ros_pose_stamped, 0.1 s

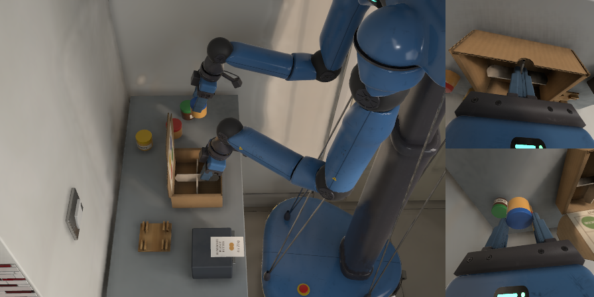R 498 -166 139, 32 4 -95, -11 99 0, 51. L 452 49 45, 32 3 -95, -10 99 0, 2. Base. Camera 317 959 1370, 5 -61 -79, -100 -9 0
right_pose: {position: {x: 0.4982, y: -0.1661, z: 0.1392}, orientation: {x: -0.055, y: 0.985, z: 0.010, w: 0.162}}
right_gripper: {position: 0.0513}
left_pose: {position: {x: 0.4522, y: 0.0494, z: 0.0454}, orientation: {x: -0.052, y: 0.985, z: 0.007, w: 0.165}}
left_gripper: {position: 0.0017}
base: {forward: 0.0000, left: 0.0000, turn_left: 0.000}

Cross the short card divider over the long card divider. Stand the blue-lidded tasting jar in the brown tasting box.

right_pose: {position: {x: 0.4981, y: -0.1661, z: 0.1396}, orientation: {x: -0.055, y: 0.985, z: 0.010, w: 0.162}}
right_gripper: {position: 0.0430}
left_pose: {position: {x: 0.4524, y: 0.0494, z: 0.0360}, orientation: {x: -0.051, y: 0.985, z: 0.006, w: 0.166}}
left_gripper: {position: 0.0000}
